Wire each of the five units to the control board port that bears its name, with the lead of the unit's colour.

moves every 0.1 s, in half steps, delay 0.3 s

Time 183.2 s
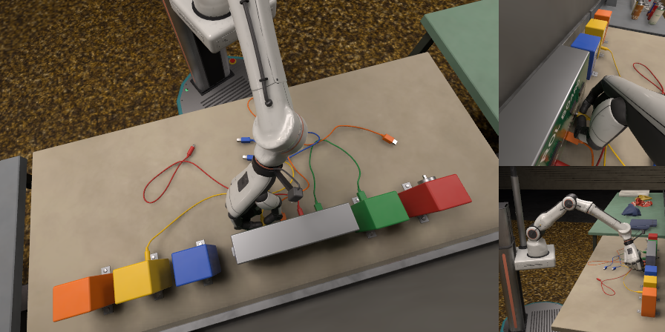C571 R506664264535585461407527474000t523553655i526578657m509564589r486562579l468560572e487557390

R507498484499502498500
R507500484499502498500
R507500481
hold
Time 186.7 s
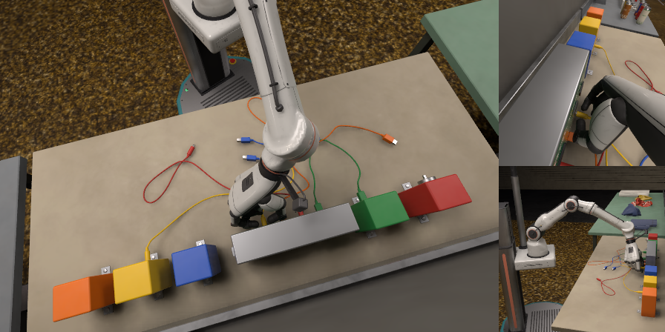C571 R506665266532587463406526480016t525541655i524592657m509563597r486560584l469557577e487556391

R498496513494498499500t499504500m500500502r500500503l501500503
R500498507t499507500r500499502
R499498503t499507500r500499502
Rr500499501
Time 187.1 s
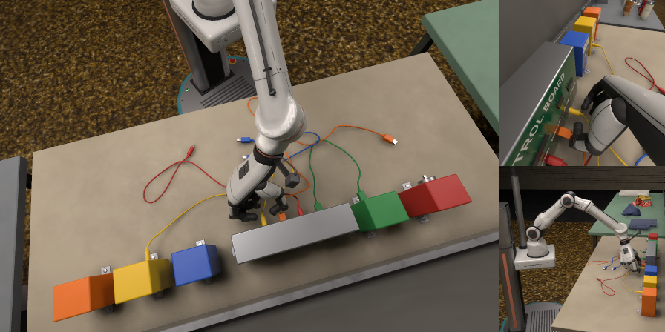C571 R506665270535584458407528476021t526535655i525591657m509562604r486559591l469555583e486552394

Rm500500501
hold
R499498503499500498500
Rt499504500i500495500
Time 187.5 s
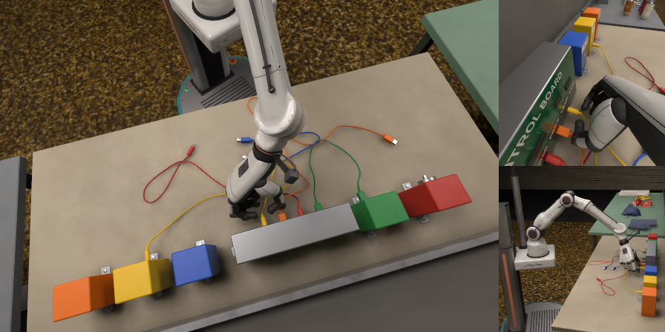C571 R506665271536583458407527475013t525542655i525591657m509562605r486557594l470555584e486551395

hold
R498498501t500504500i501495500
Rt501503500i501495500
Rt500503500i500495500
